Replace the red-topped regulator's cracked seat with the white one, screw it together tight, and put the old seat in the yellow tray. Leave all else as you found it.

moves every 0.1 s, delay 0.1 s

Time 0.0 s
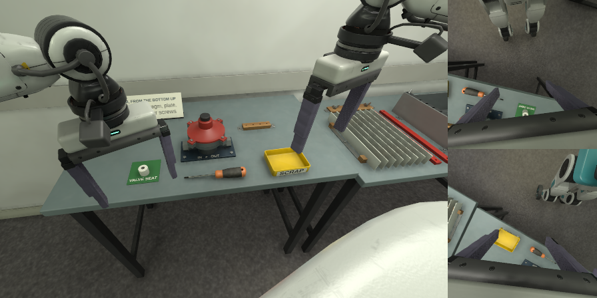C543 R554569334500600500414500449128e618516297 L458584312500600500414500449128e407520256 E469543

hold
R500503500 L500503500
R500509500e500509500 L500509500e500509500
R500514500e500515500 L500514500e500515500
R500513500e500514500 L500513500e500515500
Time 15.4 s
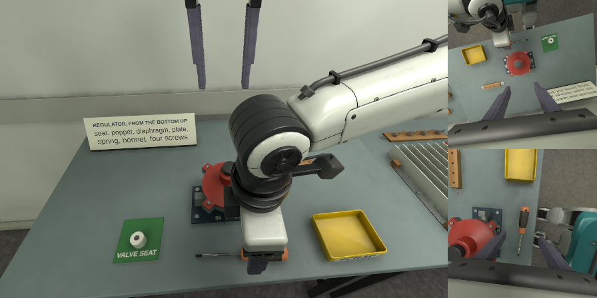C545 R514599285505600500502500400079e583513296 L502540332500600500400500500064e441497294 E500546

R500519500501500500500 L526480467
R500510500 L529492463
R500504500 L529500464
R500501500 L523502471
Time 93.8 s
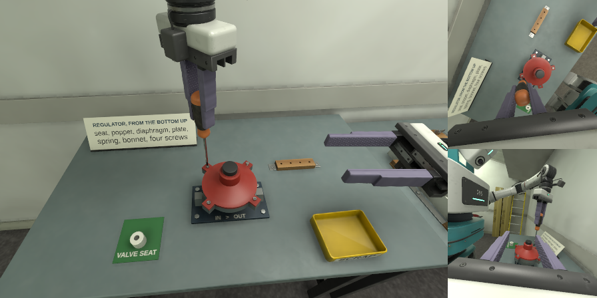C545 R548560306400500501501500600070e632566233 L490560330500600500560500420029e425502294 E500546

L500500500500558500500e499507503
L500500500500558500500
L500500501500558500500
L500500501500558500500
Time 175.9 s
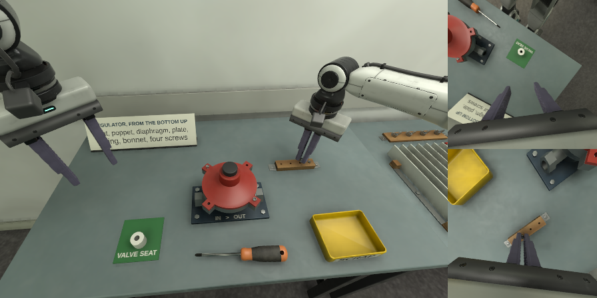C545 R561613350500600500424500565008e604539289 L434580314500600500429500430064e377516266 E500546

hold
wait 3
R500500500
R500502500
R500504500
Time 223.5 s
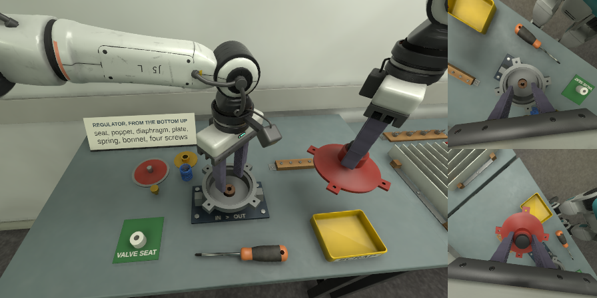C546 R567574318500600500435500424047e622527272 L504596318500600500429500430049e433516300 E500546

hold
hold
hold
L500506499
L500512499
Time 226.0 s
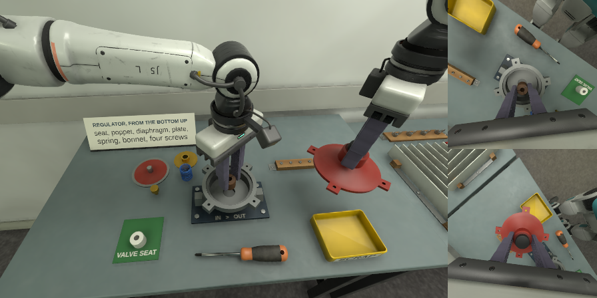C545 R567574318500600500435500424047e622527272 L504594318500600500429500430029e432517300 E500546

L478491502e480493495
L465496503e468494492
L454500503
L449502503
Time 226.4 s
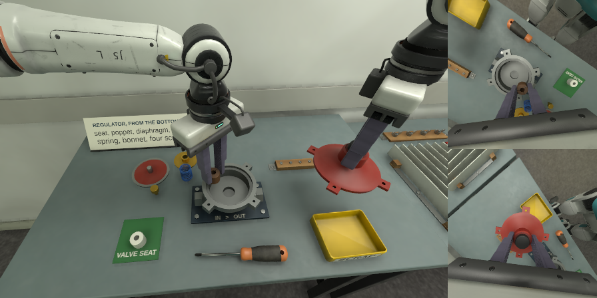C545 R567574318500600500435500424047e622527272 L492591319500600500429501430029e423513298 E500546

L450509503
L455519503
L465531502
L474541501
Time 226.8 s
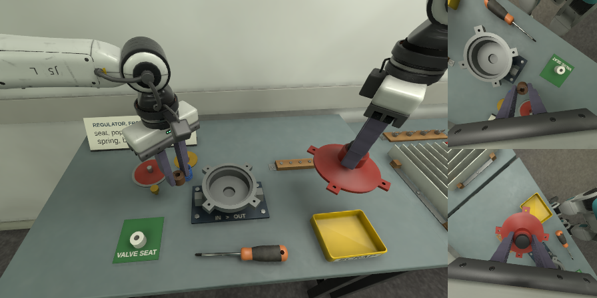C545 R567574318500600500435500424047e623527272 L472597321500600500429500430029e405517292 E500546

L485541501e493515499
L493537501
L497526501
L499517500500500500520
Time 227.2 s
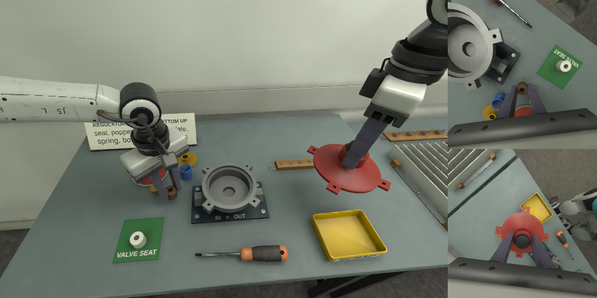C546 R567574318500600500435500424047e622527272 L466614321500600499429499430029e400524291 E500546

L500508500
hold
hold
hold
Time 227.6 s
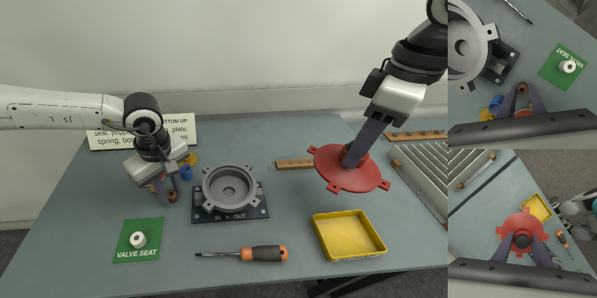C545 R567574318500600500435500424047e622527272 L466617321500600500429500430041e400526292 E500546

hold
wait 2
L500489500
L499479498
L495476489
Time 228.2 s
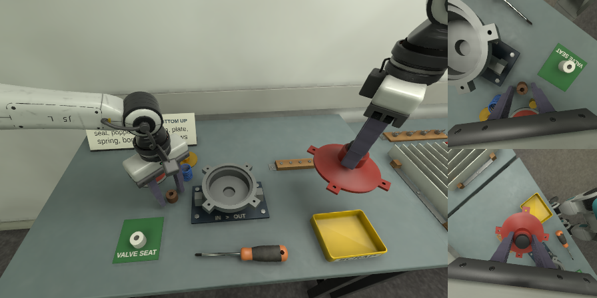C546 R567574318500600500435500424047e622527272 L466615321500600500429500430049e400526291 E500546

L490478478
L484485465
L479492456500500500500
L478499454e472498474
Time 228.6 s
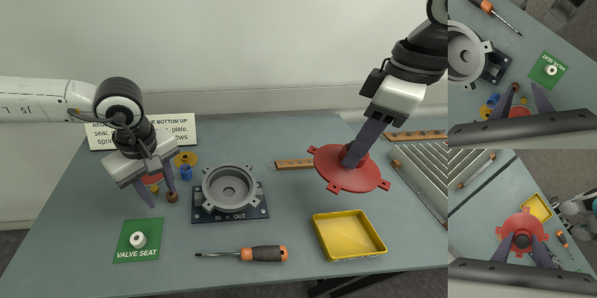C546 R567574318500600500435500424047e622527272 L461606312500600500429500430049e393521285 E500546

L480503458e476500476
L487506471
L492508484
L497507493
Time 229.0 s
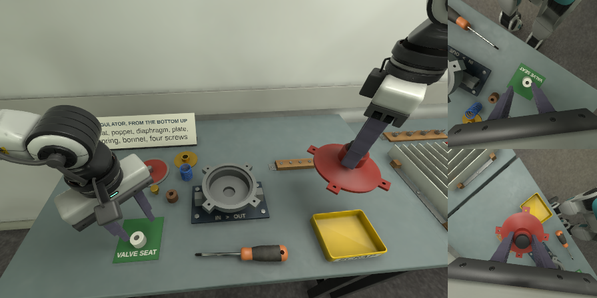C545 R567574318500600500435500424047e623527272 L453607295500600501429501430049e382522275 E500546

L499505498
L500503500
hold
hold
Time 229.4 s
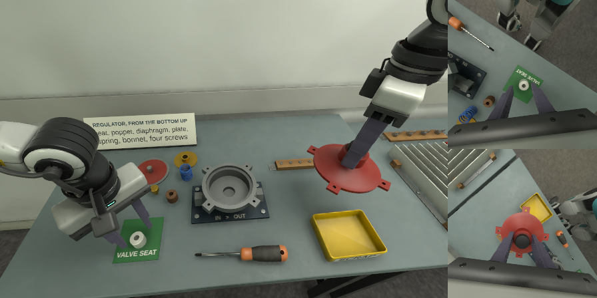C546 R567574318500600500435500424047e622527272 L452609293500600500429500430049e382523275 E500546

hold
hold
L498507499
L497514497
L498515497
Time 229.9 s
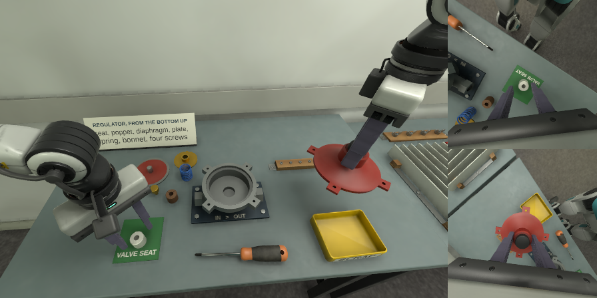C545 R567574318500600500435500424047e622527272 L452612293500600500429500430049e382524275 E500546

L499513499500500500460
L500509500500500500460
L500504500500500500460
L500501500500500500460
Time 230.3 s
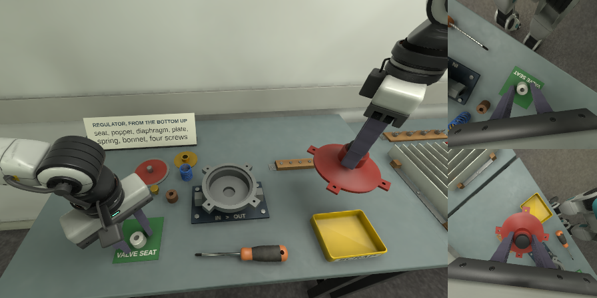C546 R567574318500600500435500424047e622527272 L452616292500600500429500430032e382526275 E500546

L500500500500500500490
L500500500500500500490
L500500500500500500490
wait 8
L500492500
L501483500
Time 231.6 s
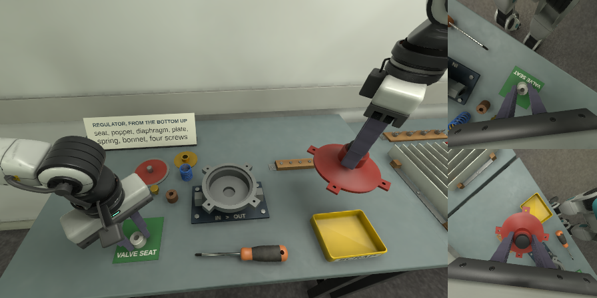C546 R567574318500600500435500424047e622527272 L452616292500600500429500430029e382527276 E500546

L504472502
L509464505e506480502
L518461509500500500500e515476510
L528464513e524478518
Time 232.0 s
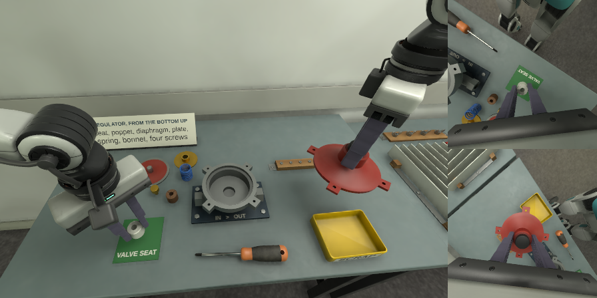C545 R567574318500600500435500424047e623527272 L455603294500600500429500430029e382521275 E500546

L536473518e533482525
L541482521e540486528
L545489522
L546495523
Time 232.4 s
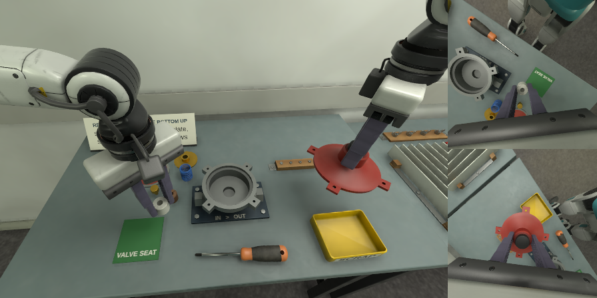C546 R567574318500600500435500424047e622527272 L471592302499600500429499430029e396512285 E500546

L546499523
L545500523
L544501523
L541502522
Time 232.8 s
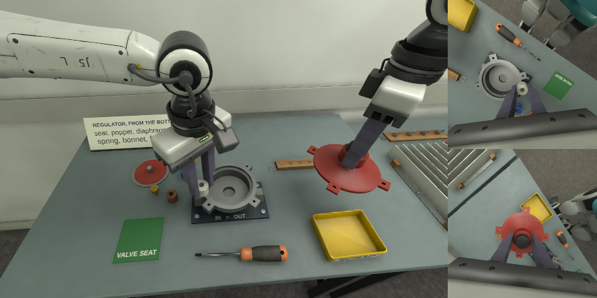C546 R567574318500600500435500424047e622527272 L491591312499600499429499430029e416512296 E500546

L532505517e533504508
L522509512e522503504
L511517506
L503523502
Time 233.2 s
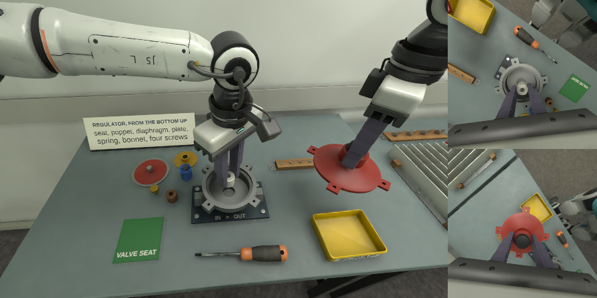C545 R567574318500600500435500424047e622527272 L504594318500600500429500430029e432514300 E500546

L499521501
L499516500
L499509500
L500505500
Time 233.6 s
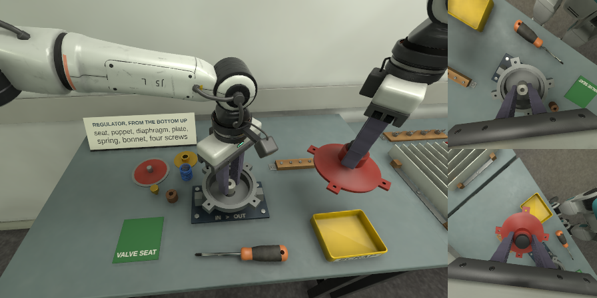C546 R567574318500600500435500424047e622527272 L504602318500600500429500430029e433518301 E500546

hold
hold
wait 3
L500500499
L500501499
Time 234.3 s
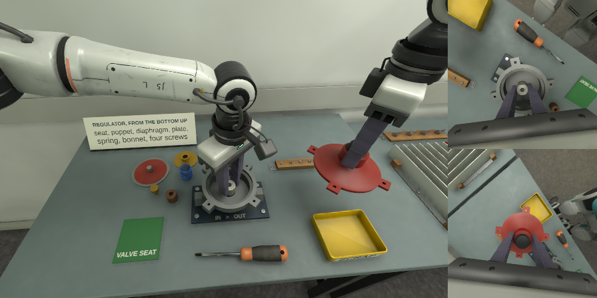C546 R567574318500600500435500424047e622527272 L504603318500600500429500430029e433519301 E500546

L500502500
L500503500
L500503500
L500503500
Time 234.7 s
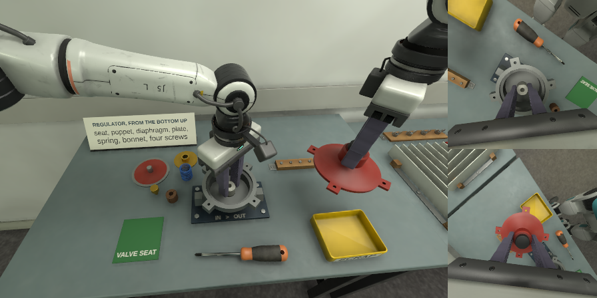C546 R567574318500600500435500424047e622527272 L504604318500600500429500430029e433519301 E500546

L500502500
hold
hold
L500505500
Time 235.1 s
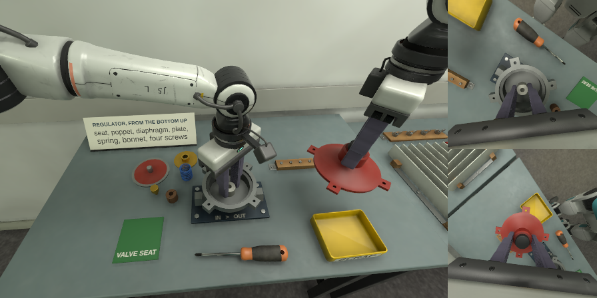C546 R567574318500600500435500424047e622527272 L504605318500600500429500430029e433520301 E500546

L500509500
hold
L499502499500500500520
hold
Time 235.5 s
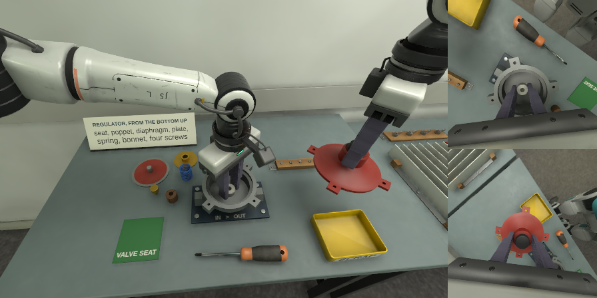C546 R567574318500600500435500424047e622527272 L504607318500600500429500430029e433521301 E500546

hold
hold
hold
hold
L500490500
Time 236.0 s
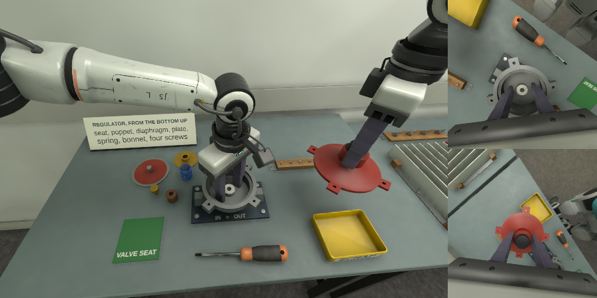C546 R567574318500600500435500424047e622527272 L504607318500600500429500430049e433521301 E500546

L500481500
L500475500
L499474501
L490481502
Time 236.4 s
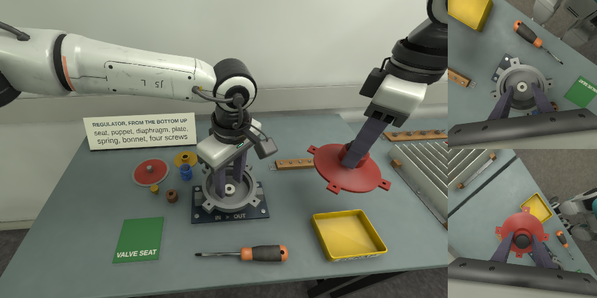C545 R567574318500600500435500424047e622527272 L504600318500600500429500430049e432518301 E500546

L480490503
L467496504
L458498505500500500492
L453499506e461498488
